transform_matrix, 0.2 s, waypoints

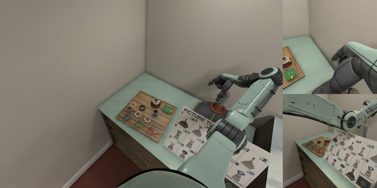R 782 -131 278, -18 37 -91, 91 42 0, 79, tips 20 -10 148, 20 122 149, 8 53 89, -13 48 80. Base. Camera 103 34 819, 62 30 -72, 43 -90 0
matrix: -0.378 0.909 -0.176 0.782 0.828 0.417 0.374 -0.131 0.413 -0.005 -0.911 0.278; gripper: 0.079; thumb: 0.020 -0.010 0.148; index: 0.020 0.122 0.149; middle: 0.008 0.053 0.089; ring: -0.013 0.048 0.080
base: 0.000 0.000 0.000

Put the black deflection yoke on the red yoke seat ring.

matrix: -0.494 0.847 -0.197 0.776 0.785 0.532 0.317 -0.096 0.373 0.002 -0.928 0.263; thumb: 0.020 -0.011 0.149; index: 0.019 0.123 0.149
